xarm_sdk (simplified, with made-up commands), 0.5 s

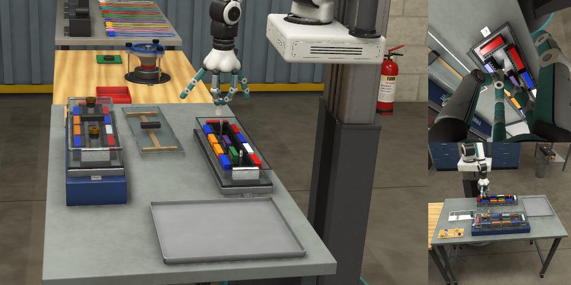R 332 159 993, 1 0 -100, -16 99 -1, 12, tips 0 -13 146, 89 -29 145, 8 11 146, -9 12 146, -100 -32 140. Base. Camera 567 2098 1583, -11 -93 -35, -99 10 5
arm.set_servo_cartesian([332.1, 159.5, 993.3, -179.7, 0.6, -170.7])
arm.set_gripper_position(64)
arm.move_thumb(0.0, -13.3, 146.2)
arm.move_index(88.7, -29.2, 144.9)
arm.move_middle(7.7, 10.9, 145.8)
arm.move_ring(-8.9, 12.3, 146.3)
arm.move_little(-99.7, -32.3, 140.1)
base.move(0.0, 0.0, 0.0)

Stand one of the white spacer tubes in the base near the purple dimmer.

arm.set_servo_cartesian([323.5, 164.1, 986.1, -179.9, 0.0, -169.9])
arm.set_gripper_position(0)
arm.move_thumb(0.0, 1.2, 137.8)
arm.move_index(88.8, -29.3, 144.9)
arm.move_middle(1.6, 2.1, 139.8)
arm.move_ring(-1.2, 0.1, 138.2)
arm.move_little(-99.6, -32.3, 140.6)
